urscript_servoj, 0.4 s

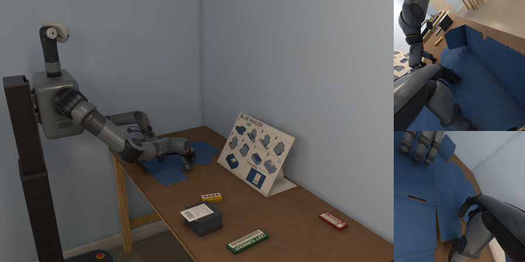R joints 37 35 -59 78 49 -28 -14, 641 -88 815, 25 -2 -97, 54 83 13, 29, tips 17 15 109, 27 77 109, 6 44 75, -13 41 67. L joints 10 21 -20 96 54 -73 -65, 511 122 816, 13 -2 -99, -11 99 -3, 96, tips 17 13 121, 29 -102 125, 6 -107 124, -18 -107 121. Torso joints 742. Base. Camera -111 -1750 1759, 40 83 -38, 90 -44 -2
servoj([0.6399, 0.6167, -1.0275, 1.3605, 0.8537, -0.4913, -0.2389]) # right
rq_move(177) # right
set_thumb([0.017, 0.015, 0.109]) # right
set_index([0.027, 0.077, 0.109]) # right
set_middle([0.006, 0.044, 0.075]) # right
set_ring([-0.013, 0.041, 0.067]) # right
servoj([0.1792, 0.3621, -0.3511, 1.6678, 0.9441, -1.2689, -1.1337]) # left
rq_move(0) # left
set_thumb([0.017, 0.013, 0.121]) # left
set_index([0.029, -0.102, 0.125]) # left
set_middle([0.006, -0.107, 0.124]) # left
set_ring([-0.018, -0.107, 0.121]) # left
set_torso([0.742])
set_base([0.000, 0.000, 0.0000])

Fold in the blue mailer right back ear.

servoj([0.6712, 0.5910, -0.9942, 1.4413, 0.7708, -0.6061, -0.1320]) # right
rq_move(180) # right
set_thumb([0.018, 0.016, 0.107]) # right
set_ring([-0.013, 0.040, 0.066]) # right
servoj([0.1868, 0.3543, -0.3722, 1.6197, 0.9158, -1.2466, -1.1377]) # left
rq_move(25) # left
set_thumb([0.019, 0.009, 0.122]) # left
set_index([0.028, -0.090, 0.127]) # left
set_middle([0.006, -0.108, 0.124]) # left
set_torso([0.741])
set_base([0.000, 0.000, -0.0015])
